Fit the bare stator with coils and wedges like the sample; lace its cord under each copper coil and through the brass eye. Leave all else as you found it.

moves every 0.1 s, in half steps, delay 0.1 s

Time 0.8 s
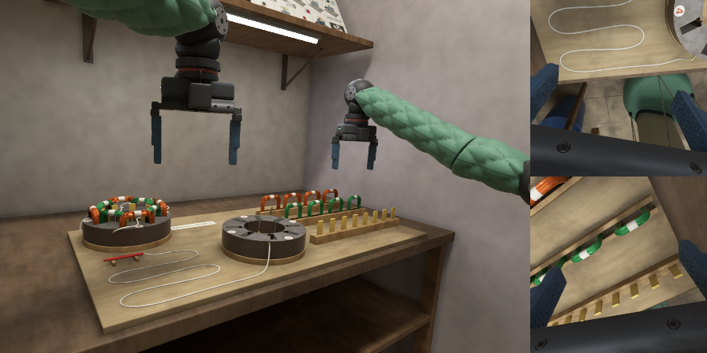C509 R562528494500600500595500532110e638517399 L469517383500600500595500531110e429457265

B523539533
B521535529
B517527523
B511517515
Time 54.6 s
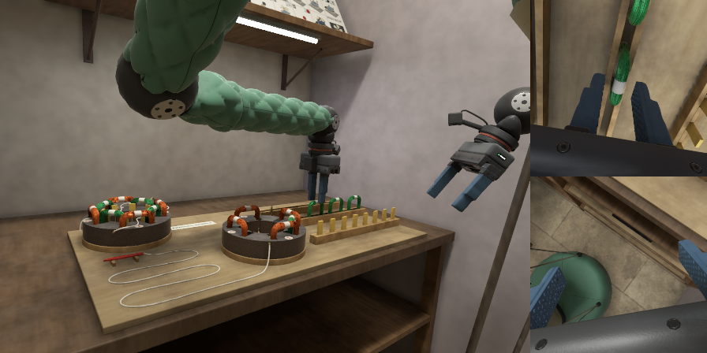C509 R591532410446584505510500599110e703526321 L539550473500600500559500420028e460484374

L499500497
L499498497500500500472
hold
hold
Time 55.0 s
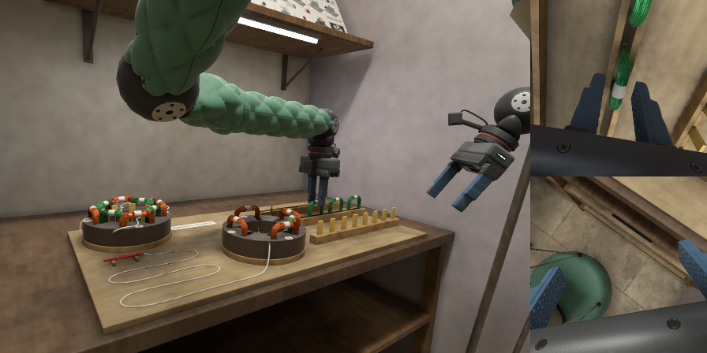C509 R591532410446584505510500599110e703526321 L539552473500600500559500420025e461484374

hold
hold
hold
L499478497
L499456497
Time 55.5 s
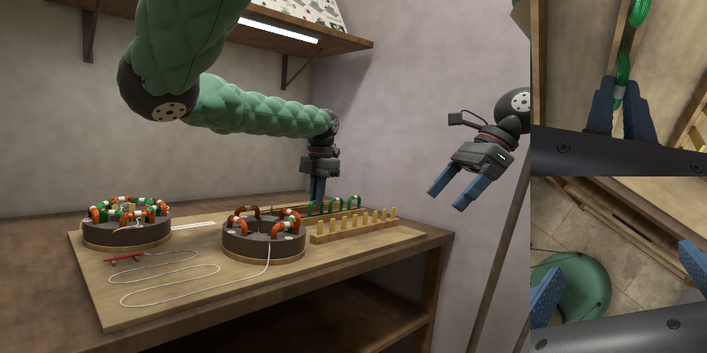C509 R591532410446584505510500599110e703526321 L539551473500600499559500420011e461484374

L499436497500504500500
L497422493500512500500e483466515
L485416483500522500500e468460508
L471426468500530500500e456462494
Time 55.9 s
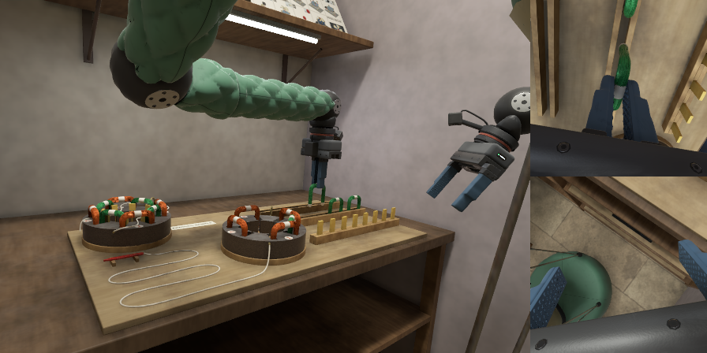C509 R591532410446584505510501599110e703526321 L538537472500600500554500416011e457480376

L455450448500534500500e441470473
L442478432500534500500e435480454
L435492425500536500500e431484441
L437496426498536499500e436484440
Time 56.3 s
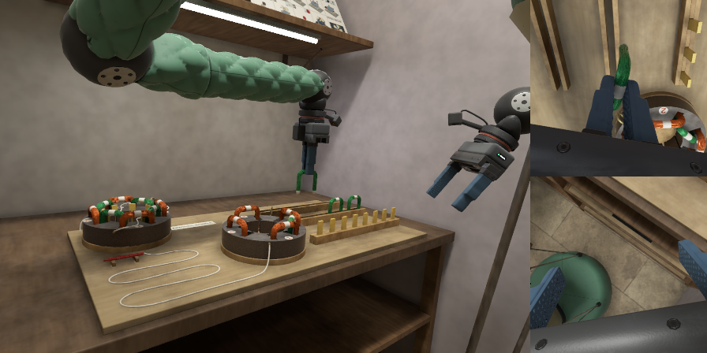C509 R591532410446584505510500600110e703527321 L528529460500600501531501405011e444473369

L437498426498536499500e438482439
L437498426500536500500e437478436
L437498429500534500500
L440500431500534500500
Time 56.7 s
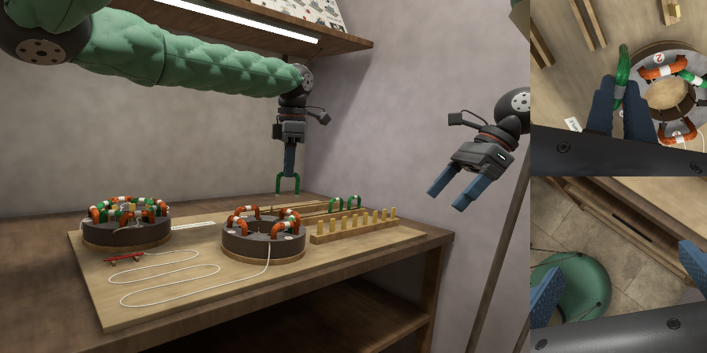C509 R591532410446584505510500599110e704526321 L514529445500600501504501400011e429469355

L455516445500528500500
L471530464500520500500
L486534481
L496530495499502502500
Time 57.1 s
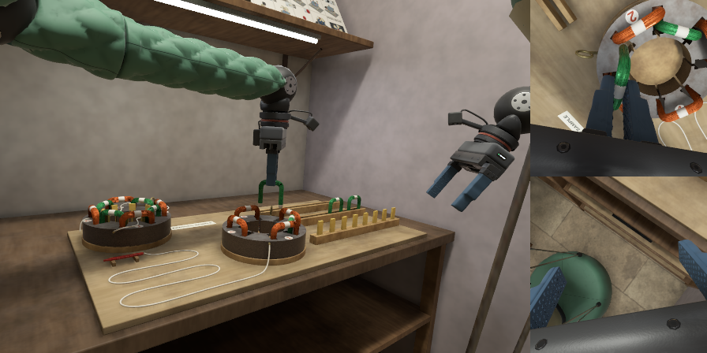C509 R590532410446584505510500599110e704526321 L505534434500600501485501401011e421466342

L503518499
hold
hold
hold
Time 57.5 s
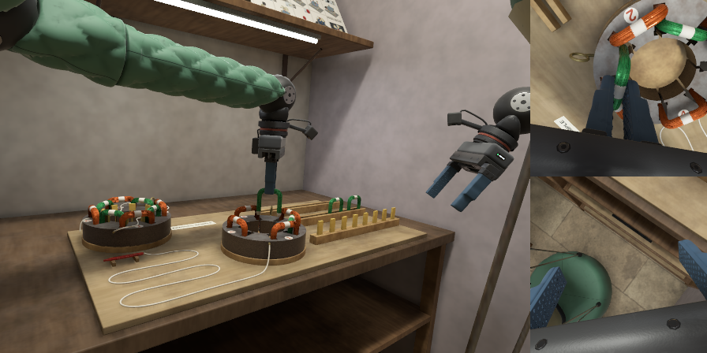C509 R590532410446584505510500600110e703527321 L505537434500600500485500401011e421468341

L499502497
L499508497
L501512498
L501512498
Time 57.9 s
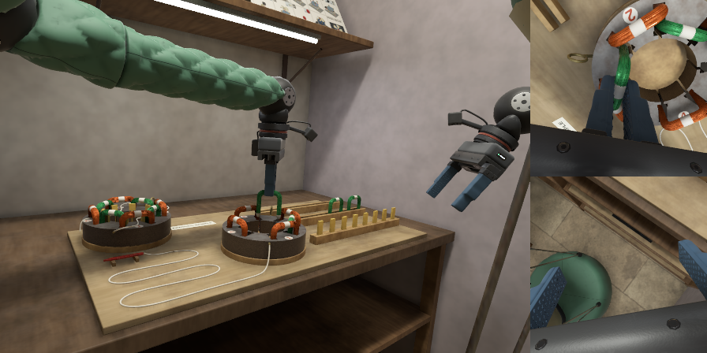C509 R590532410446584505510500599110e703526321 L505539434500600500485500401011e421468341

L501516498
L501520498501500498500
L501520498
L499520497
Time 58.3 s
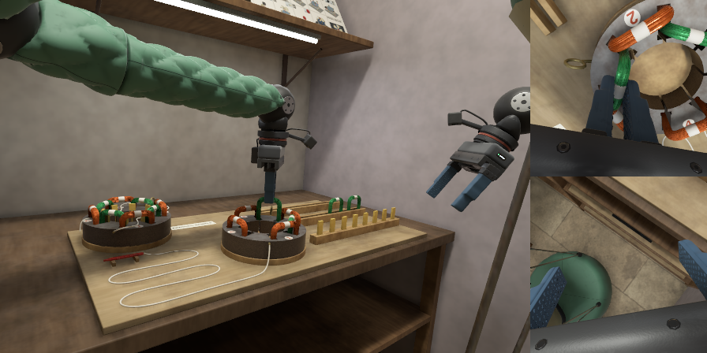C509 R591532410446584505510500599110e703526321 L505543434500600500485500401011e422470341

L499520497
L501520498
L501512498
L501504498500500500510
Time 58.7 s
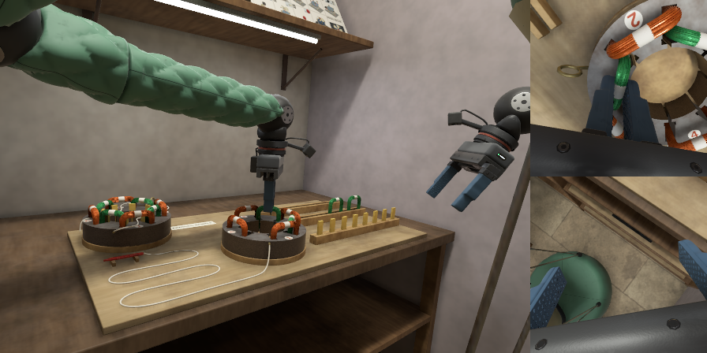C509 R591532410446584505510500599110e703526321 L505548434500600500485500401011e423472340

L501500498500500500509
hold
hold
hold
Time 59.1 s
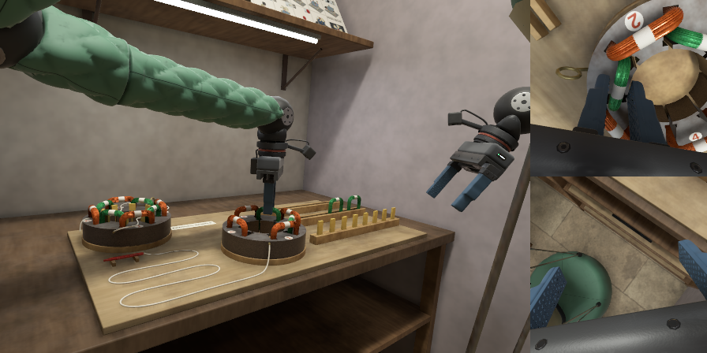C509 R591532410446584505510500599110e703526321 L505549434500600500485500401020e423473340

hold
L501472498500498500508
L508448506500494500500
L531452528500484500500
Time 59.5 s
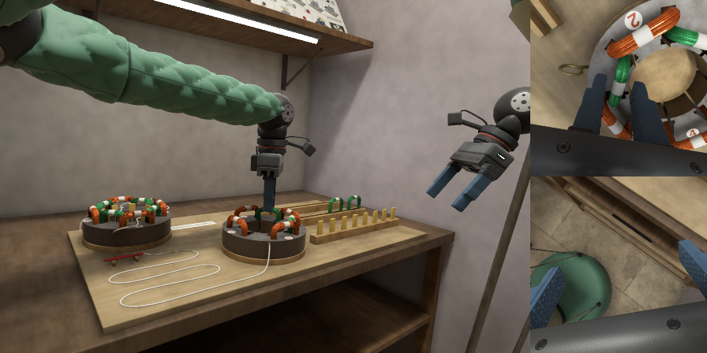C509 R590532410446584505510500599110e703527321 L505545434500600500487500401028e423472340

L555474551500474500500e545510566
L572488568500470500500
L576494573499470502500
L578496574500468500500
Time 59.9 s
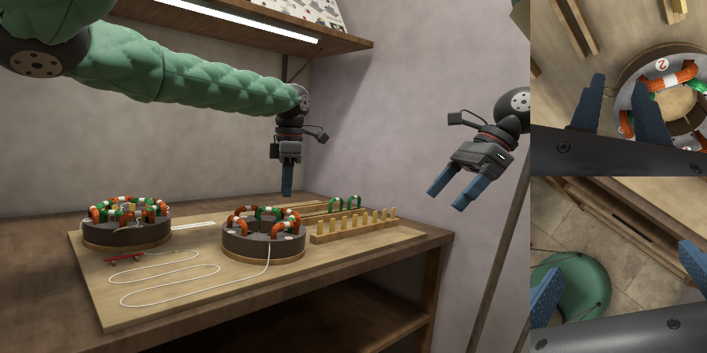C509 R590532410446584505510500599110e703527321 L515540444501600500503500400028e431473352

L576496573502468501500
L576496570502468501500
L576496570500468500500
L573496571501468498500
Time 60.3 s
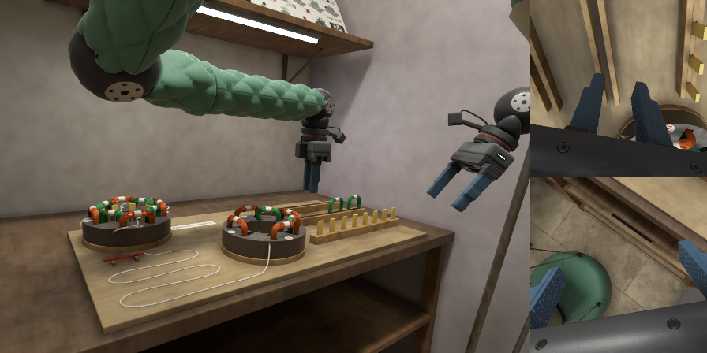C509 R591532410446584505510500599110e703526321 L534540463500600499530499405028e448478368

L575498572503468499500e589506565
L566502566502470501500e585502560
L561506560502474501500e584502551
L546512546503480499500
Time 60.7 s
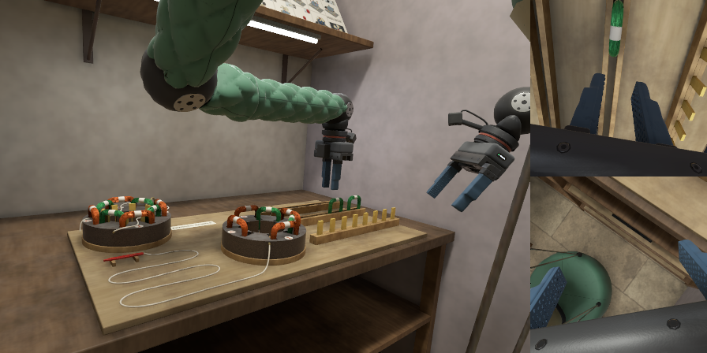C509 R591532410446584505510501599110e703526321 L550541479500600499551499414028e466480382

R498496496 L532512531503484499500
L514508512
L503500499500498500500
hold
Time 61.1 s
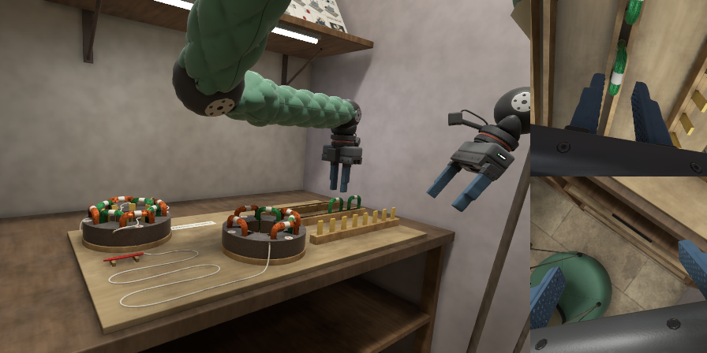C509 R591532410446584505510500600110e703526321 L556544485500600500559500419028e476481387

hold
hold
L498514499
L497530498
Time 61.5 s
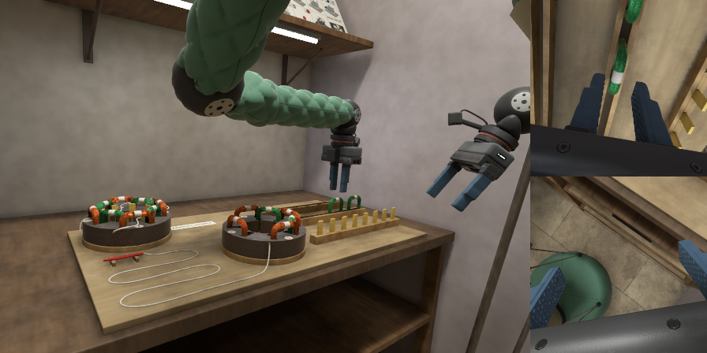C509 R591532410446584505510500599110e703526321 L556544485500600500559500419028e476481387

L496534495
L498526496
L499514497
hold
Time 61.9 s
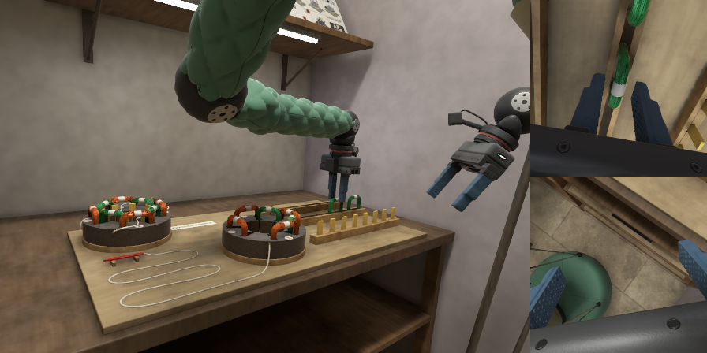C509 R591532410446584505510500599110e703526321 L555551485500600500559500419028e478484386

hold
L499496497501500498472
hold
hold
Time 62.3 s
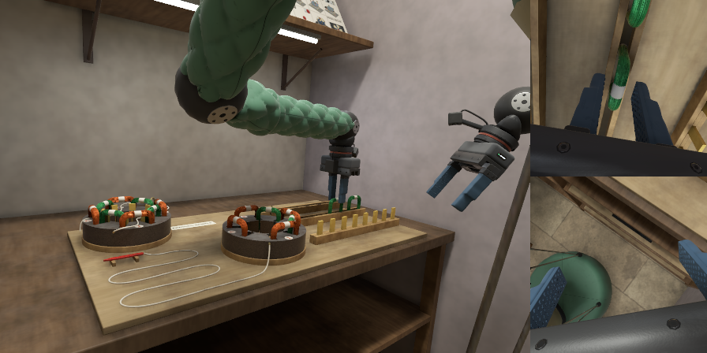C509 R591532410446584505510500599110e703526321 L555552485501600500559500419028e478484385

hold
hold
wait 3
L499478497
L499456497
